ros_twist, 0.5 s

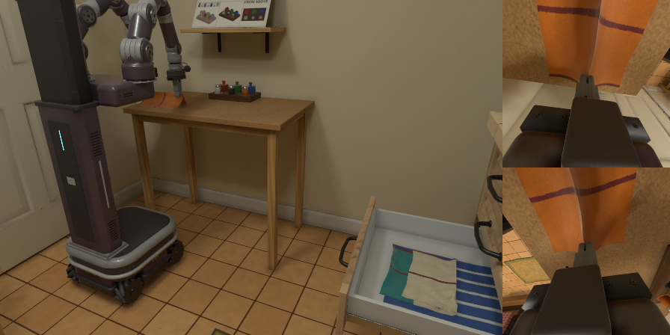R 426 -78 840, 0 0 -100, 100 1 0, 2. L 425 108 840, 0 0 -100, -100 -1 0, 2. Base. Camera -998 -1234 1167, 82 42 -38, 45 -89 -2

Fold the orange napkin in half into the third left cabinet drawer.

right_twist: {linear: {x: 0.000, y: 0.000, z: 0.080}, angular: {x: 0.00, y: 0.00, z: 0.00}}
right_gripper: {position: 0.001}
left_twist: {linear: {x: 0.000, y: 0.000, z: 0.079}, angular: {x: 0.00, y: 0.00, z: 0.00}}
left_gripper: {position: 0.000}
cmd_vel: {linear: {x: 0.000, y: 0.000}, angular: {z: 0.000}}
